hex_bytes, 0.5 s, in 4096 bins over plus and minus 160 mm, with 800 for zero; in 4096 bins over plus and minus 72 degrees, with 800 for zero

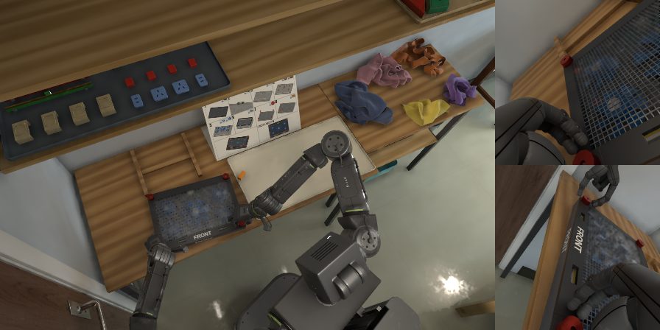R 30 1310 445, 2 100 0, -100 2 -1, 35, tips 12 15 104, 20 63 105, 5 63 105, -8 35 54, -18 33 49. L -263 1309 350, 1 100 0, 52 -1 -85, 35, tips 12 -15 105, 20 -63 105, 5 -63 105, -8 -34 55, -18 -33 48. Base. Camera 1362, 4 88 47, 100 -4 0

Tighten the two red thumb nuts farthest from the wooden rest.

7F38067F77FA8016EB8F58008008008008008008008008008017F28178008008008007FD7FB8017FE7248F18008008008008008008008008008008008007FE80080D800800800
